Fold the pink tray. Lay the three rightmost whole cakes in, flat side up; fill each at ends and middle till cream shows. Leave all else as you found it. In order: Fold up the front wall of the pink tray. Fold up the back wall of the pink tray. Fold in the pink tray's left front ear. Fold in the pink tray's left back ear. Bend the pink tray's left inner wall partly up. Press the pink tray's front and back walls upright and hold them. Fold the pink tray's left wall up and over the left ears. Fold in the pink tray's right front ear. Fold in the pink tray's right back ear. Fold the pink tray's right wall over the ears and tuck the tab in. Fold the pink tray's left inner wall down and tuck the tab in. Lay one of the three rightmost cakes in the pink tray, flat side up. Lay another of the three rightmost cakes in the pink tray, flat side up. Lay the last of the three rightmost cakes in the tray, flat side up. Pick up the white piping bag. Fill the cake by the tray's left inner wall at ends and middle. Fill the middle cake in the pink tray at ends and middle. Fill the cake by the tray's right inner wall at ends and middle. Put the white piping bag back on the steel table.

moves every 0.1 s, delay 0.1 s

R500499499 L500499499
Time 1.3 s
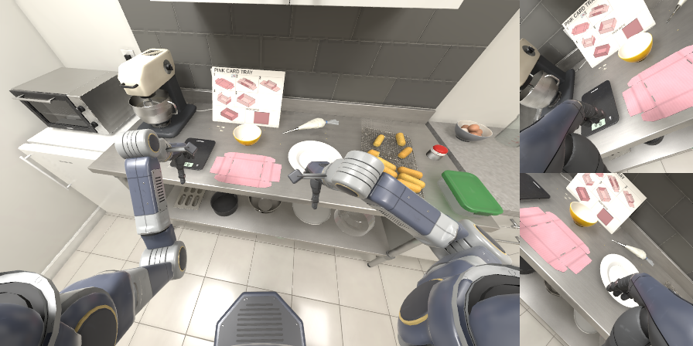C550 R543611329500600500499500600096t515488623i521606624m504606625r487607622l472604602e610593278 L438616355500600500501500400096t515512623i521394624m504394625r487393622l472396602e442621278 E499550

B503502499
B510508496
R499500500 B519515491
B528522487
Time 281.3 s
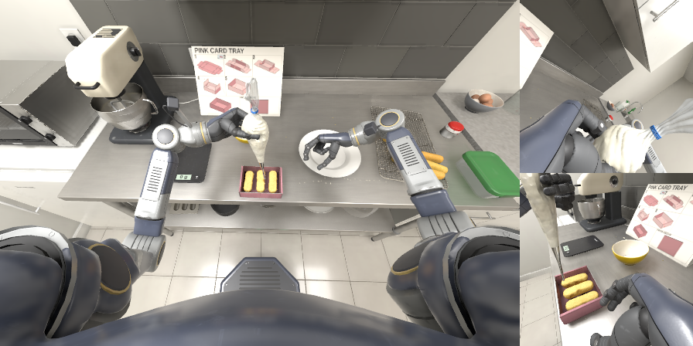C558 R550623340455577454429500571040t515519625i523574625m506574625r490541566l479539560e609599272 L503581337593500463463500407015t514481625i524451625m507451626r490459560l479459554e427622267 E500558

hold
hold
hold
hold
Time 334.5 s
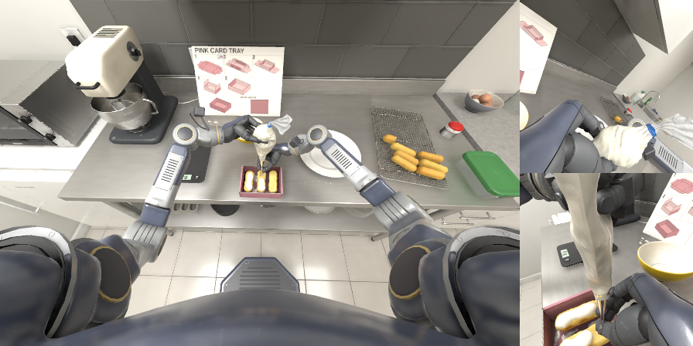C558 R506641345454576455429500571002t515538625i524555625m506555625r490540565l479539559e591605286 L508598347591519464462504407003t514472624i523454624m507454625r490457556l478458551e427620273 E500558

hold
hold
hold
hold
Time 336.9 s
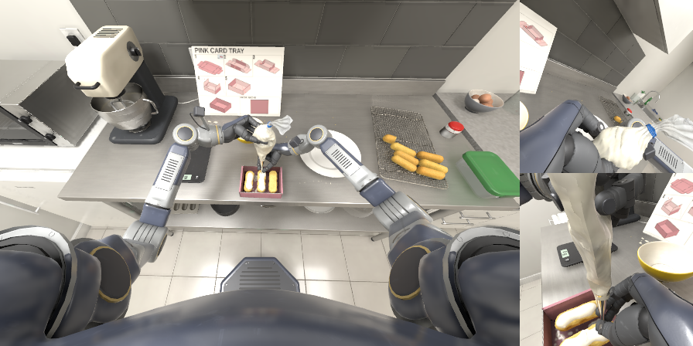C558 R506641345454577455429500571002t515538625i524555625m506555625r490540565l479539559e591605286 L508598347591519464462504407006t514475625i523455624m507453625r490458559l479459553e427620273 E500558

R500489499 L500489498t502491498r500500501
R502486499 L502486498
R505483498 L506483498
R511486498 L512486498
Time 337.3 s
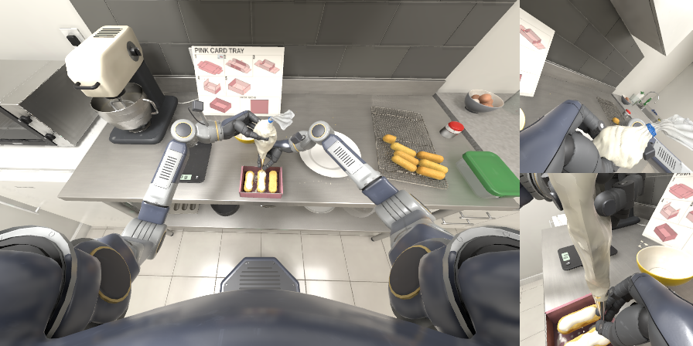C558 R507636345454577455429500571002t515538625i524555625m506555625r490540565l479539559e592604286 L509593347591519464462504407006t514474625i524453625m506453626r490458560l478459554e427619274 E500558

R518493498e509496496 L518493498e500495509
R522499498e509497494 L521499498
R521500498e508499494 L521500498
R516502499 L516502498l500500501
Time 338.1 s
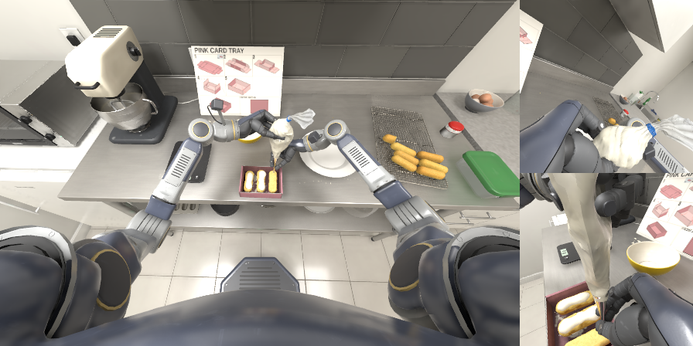C558 R518636344454576455430500571002t515538625i524555625m506555625r490540565l479539559e597604282 L521594347591519463462504407006t514474625i524453625m506453626r490458560l478459555e429617278 E500558

R500510499 L499509498
R500509499 L500508498
R499506499 L500506499
R499503499 L499503499
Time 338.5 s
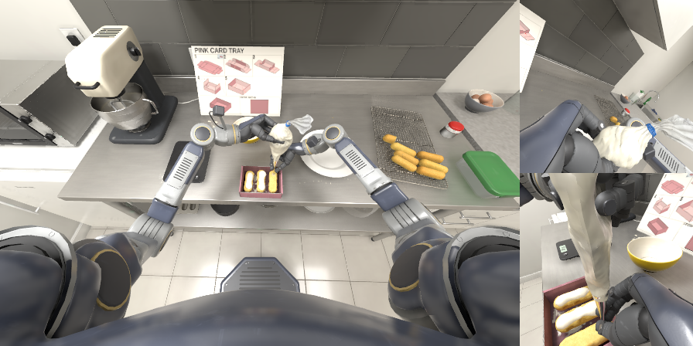C558 R518640344454576455429500571002t515538625i524555625m506555625r490540565l479539559e596605281 L521597347591519464462504407006t514474625i524453625m506453626r490458560l478459555e430619276 E500558

R500501499 L499501499
hold
hold
Lt501489498i498504499m500504498
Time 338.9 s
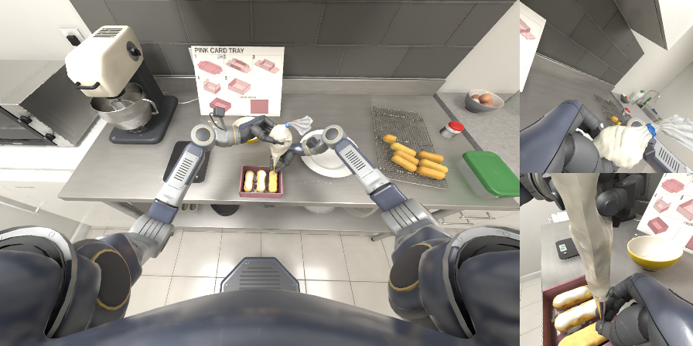C558 R518641344454576455429500571002t515538625i524555625m506555625r490540565l479539559e596606281 L521599347591519464462504407006t514474625i524453625m506453626r490458560l478459555e430619276 E500558

Lt502480495i497508497m499508495
Lt504470490i495512494m498513492r500500499l501500499
Lt504468488i495513494m498514491r499499498l500499498
Lr499499497
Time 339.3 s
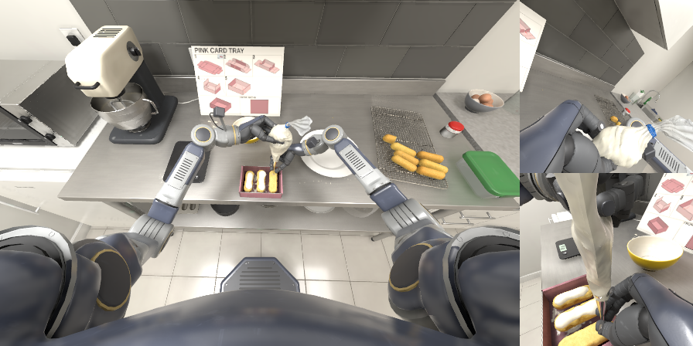C558 R518641344454576455429500571002t515538625i524555625m506555625r490540565l479539559e596606281 L521599347591519464462504407001t514471624i524456624m506454625r490458560l479459554e430619276 E500558

Ll500499498
Lr500499498l500500498
hold
hold
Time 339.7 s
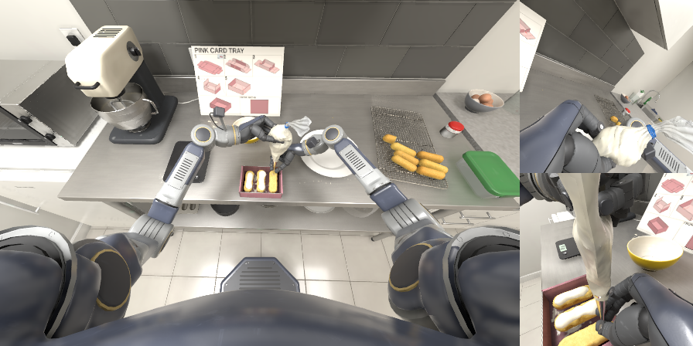C558 R518641344454576455429500571002t515538625i524555625m506555625r490540565l479539559e596606281 L521599347591519464462504407000t514469624i523455624m506455625r490457557l478458552e430619276 E500558

Lt504477492i496509496m498510494r500500499
Lt503481494i497507497m499508495
Lt503484495m499507496
Lt503485496i500507497m499506496
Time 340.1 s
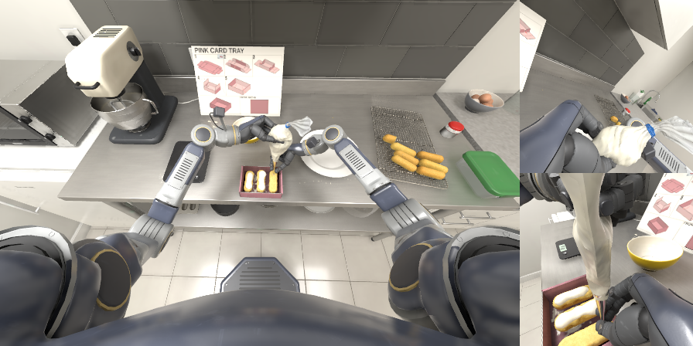C558 R518641344454577455429500571002t515538625i524555625m506555625r490540565l479539559e596606281 L521599347591519464462504407001t514470624i521454624m505454625r490457556l478459551e430619276 E500558

Lt502486496i499506498m500506497
Lt502487496i499505498
Lm500506497
Lt502487497i499505498m500506497
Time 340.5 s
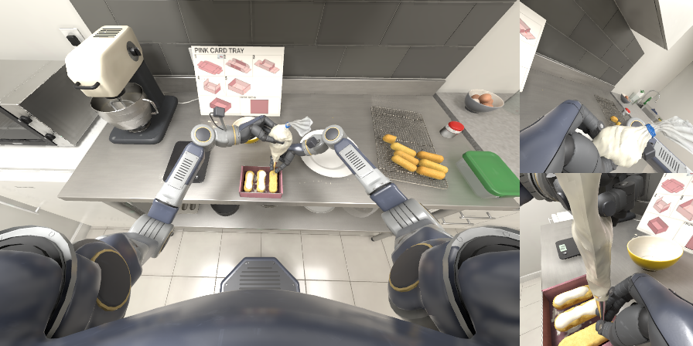C558 R518641344454577455429500571002t515538625i524555625m506555625r490540565l479539559e596606281 L521599347591519464462504407003t514472624i523454624m506453625r490457556l478459551e430619276 E500558

Lt502488497m499505497
Lm499505497
Li498504498
hold
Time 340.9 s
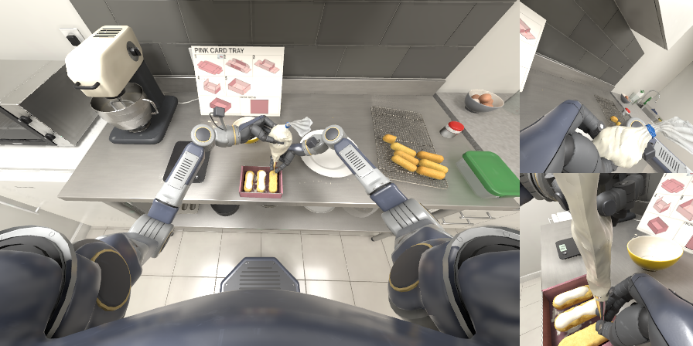C558 R518641344454576455429500571002t515538625i524555625m506555625r490540565l479539559e596606281 L521599347591519464462504407004t514472624i524454624m506453625r490457556l478459551e430619276 E500558

hold
hold
hold
hold
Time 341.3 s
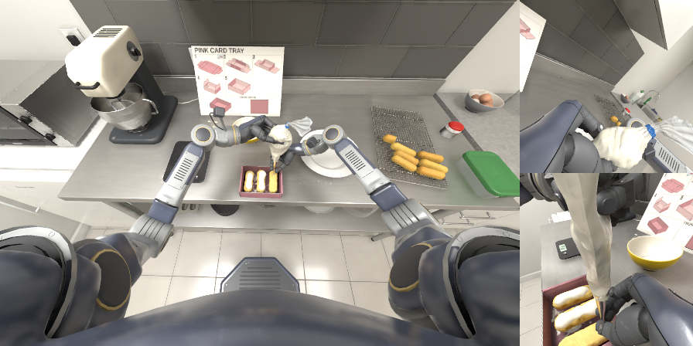C558 R518641344454576455429500571002t515538625i524555625m506555625r490540565l479539559e596606281 L521599347591519464462504407004t514473624i523455624m507454625r490457556l478459551e430619276 E500558

hold
hold
hold
hold
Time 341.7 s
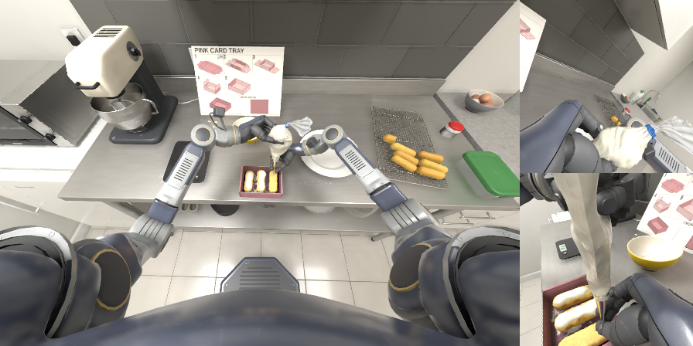C558 R518641344454576455429500571002t515538625i524555625m506555625r490540565l479539559e596606281 L521599347591519464462504407004t514473624i523455624m507454625r490457556l478459551e430619276 E500558

hold
hold
hold
hold
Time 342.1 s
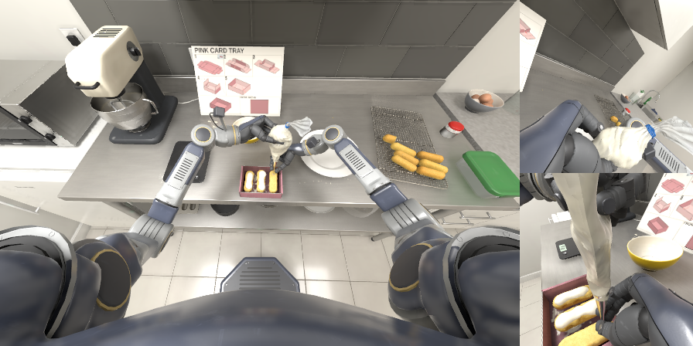C558 R518641344454576455429500571002t515538625i524555625m506555625r490540565l479539559e596606281 L521599347591519464462504407004t514473624i523455624m507454625r490457556l478459551e430619276 E500558

hold
hold
hold
hold
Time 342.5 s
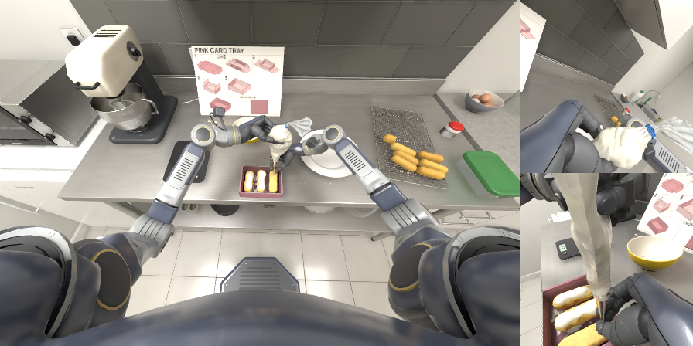C558 R518641344454576455429500571002t515538625i524555625m506555625r490540565l479539559e596606281 L521599347591519464462504407004t514473624i523455624m507454625r490457556l478459551e430619276 E500558

hold
hold
hold
hold
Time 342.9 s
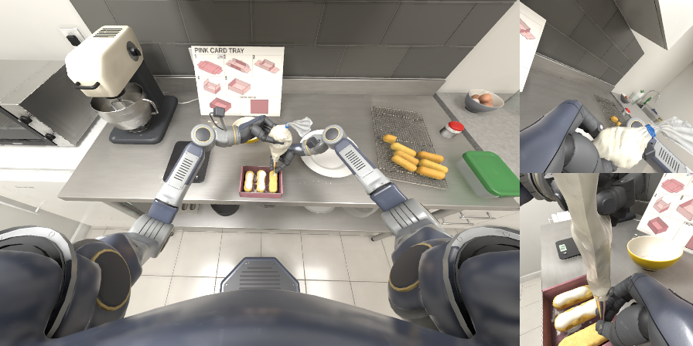C558 R518641344454576455429500571002t515538625i524555625m506555625r490540565l479539559e596606281 L521599347591519464462504407004t514473624i523455624m507454625r490457556l478459551e430619276 E500558

hold
hold
hold
hold
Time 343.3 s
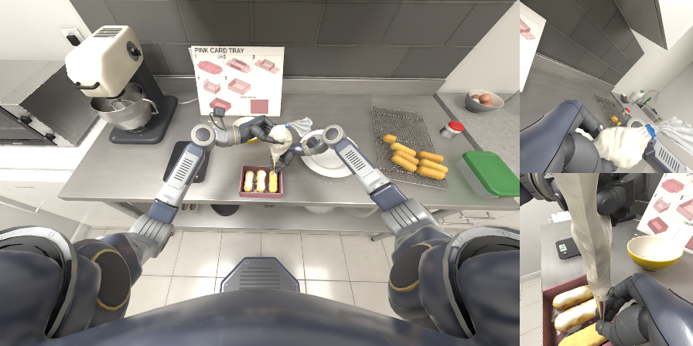C558 R518641344454576455429500571002t515538625i524555625m506555625r490540565l479539559e596606281 L521599347591519464462504407004t514473624i523455624m507454625r490457556l478459551e430619276 E500558

hold
hold
Lt502488498m499504498
Lt502490498i500502499
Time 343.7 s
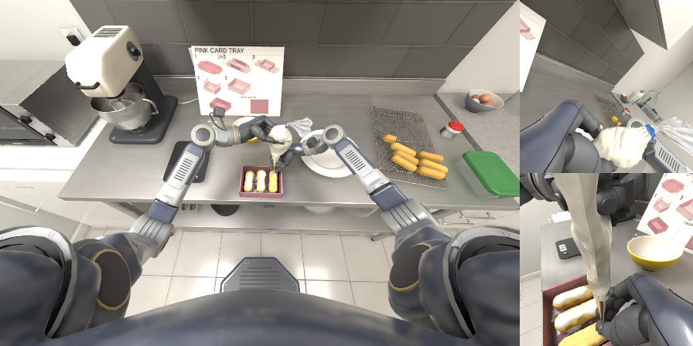C558 R518641344454576455429500571002t515538625i524555625m506555625r490540565l479539559e596606281 L521599347591519464462504407004t514473624i523455624m507454625r490457556l478459551e430619276 E500558

Lt502490498m499503498r500500501
Lt502490498i500501500l501500501
Lt502491498m500503499r500501502
Ll501501502
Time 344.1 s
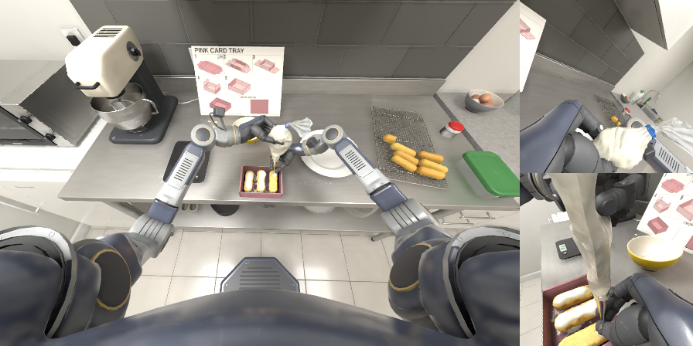C558 R518641344454576455429500571002t515538625i524555625m506555625r490540565l479539559e596606281 L521599347591519464462504407005t513474625i523455624m506453625r490457557l478459552e430619276 E500558

Lr500501502
Li499502499m499503498
Ll500500501
Lr500500501
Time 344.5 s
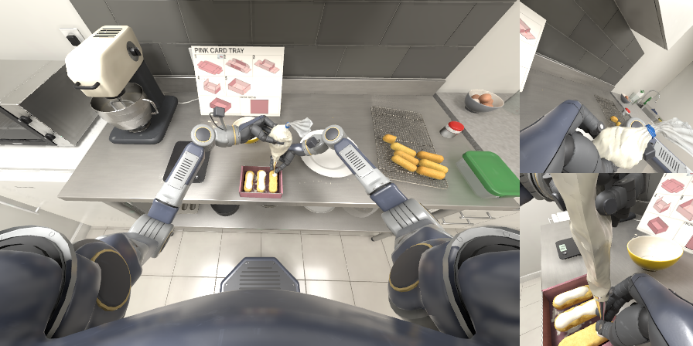C558 R518641344454576455429500571002t515538625i524555625m506555625r490540565l479539559e596606281 L521599347591519464462504407006t514474625i523454624m507453626r490458559l479460553e430619276 E500558

R500497499 L500497499t502492499
R500494499 L500494499i500501500
R500490499 L499490498
R499486497 L499486497
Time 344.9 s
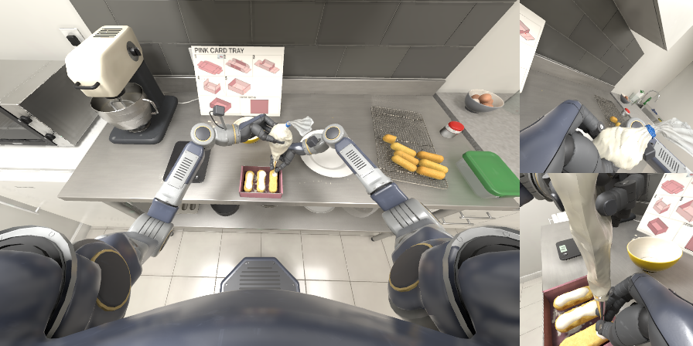C558 R518639344454576455429500571002t515538625i524555625m506555625r490540565l479539559e596605281 L521597347591519464462504407006t514475625i523454624m506453625r490458560l478459554e430619277 E500558

R499483495 L499483495l501500501
R499485490e507495498 L499485489
R499492482 L499492482
R499499481 L499499481
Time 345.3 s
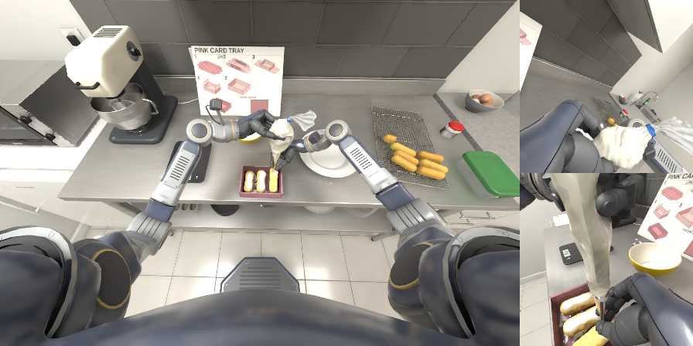C558 R518634342454577455430500571002t515538625i524555625m506555625r490540565l479539559e598604280 L520592345591519464462504407006t514474625i524453625m506453625r490458560l479460555e429618277 E500558

R498504486 L499504486
R499508493 L499508493
R500510498 L499510498
R499510499 L500510499e499501497
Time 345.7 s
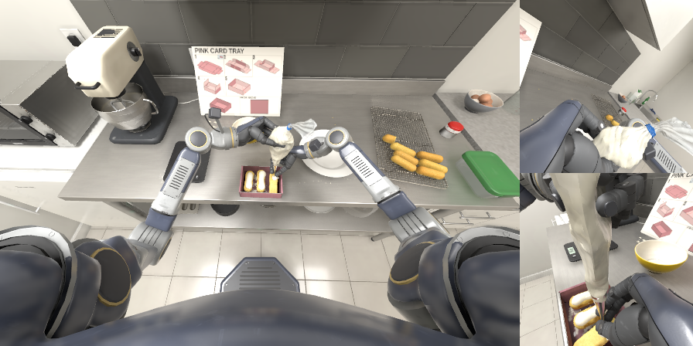C558 R518635337454577455430500571002t515538625i524555625m506555625r490540565l479539559e599606276 L520593339591519464462504407006t514474625i524453625m506453625r490458560l479459555e430621272 E500558

R499510499 L500510499
R500509498 L499508498
R500506498 L499506498
R500503499 L500504499
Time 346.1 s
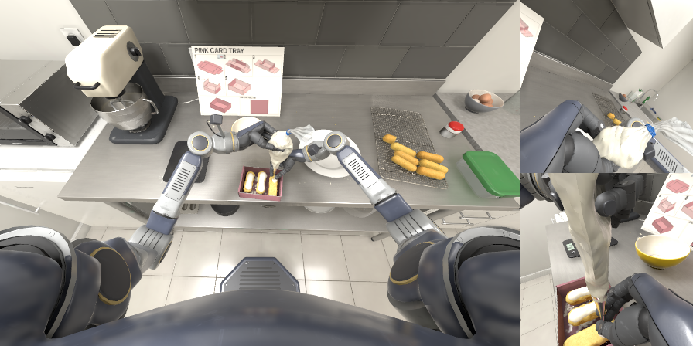C558 R518640337454576455429500571002t515538625i524555625m506555625r490540565l479539559e598608275 L520598339591519464462504407006t514474625i524453625m506453625r490458560l479459555e430622270 E500558

R499501499
R499500499
hold
L499499498
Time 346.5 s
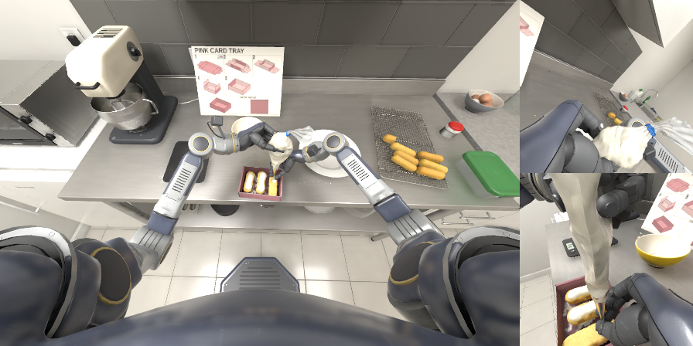C558 R517641337454576455429500571002t515538625i524555625m506555625r490540565l479539559e597608275 L520599339591519464462504407006t514474625i524453625m506453625r490458560l479459555e430622269 E500558

hold
hold
hold
hold
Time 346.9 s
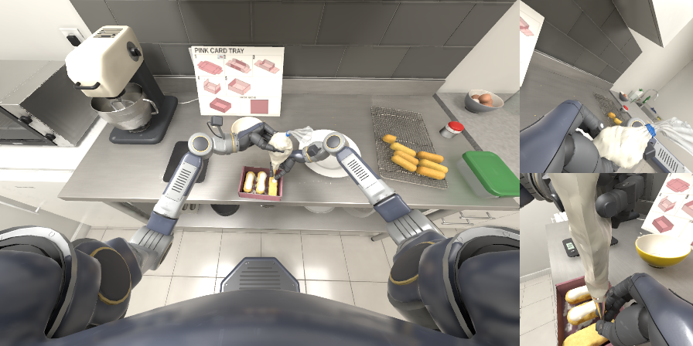C558 R518641337454576455429500571002t515538625i524555625m506555625r490540565l479539559e597608275 L520599339591519464462504407006t514474625i524453625m506453625r490458560l479459555e430622269 E500558

hold
R500500500 L500499500
R500499502 L500499502
R500499503 L499499504
